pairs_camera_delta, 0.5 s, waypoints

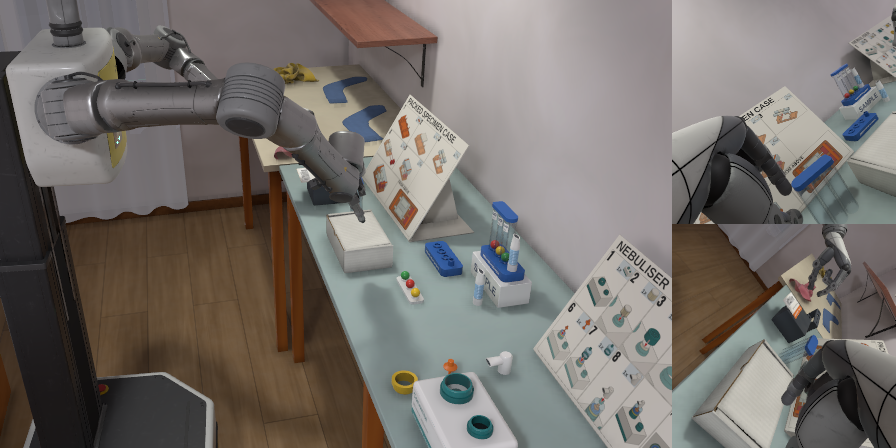R 47 -32 1672, 32 79 52, -22 -47 86, 33, tips 13 17 134, 16 85 135, 7 47 80, -11 43 71. L -71 -213 1992, 39 88 28, -90 29 34, 7, tips 16 -33 133, 17 -66 134, 7 -47 77, -11 -44 69. Base. Camera 965, 0 -88 -48

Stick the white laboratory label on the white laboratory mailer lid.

R: position x=+0 y=+1 z=-1 grip=-1 thumb thumb_x=+0 thumb_y=+0 thumb_z=+0 index index_x=+0 index_y=+0 index_z=+0 middle middle_x=+0 middle_y=+0 middle_z=-1 ring ring_x=+0 ring_y=+0 ring_z=+0 | L: position x=-78 y=+3 z=+111 rotation rx=-12.0 ry=-4.3 rz=-20.1 grip=+6 thumb thumb_x=-1 thumb_y=+4 thumb_z=+2 index index_x=-1 index_y=-5 index_z=+1 middle middle_x=+0 middle_y=+0 middle_z=+3 ring ring_x=+0 ring_y=+0 ring_z=+2 | base forward=+0 left=+0 turn_left=+0.0
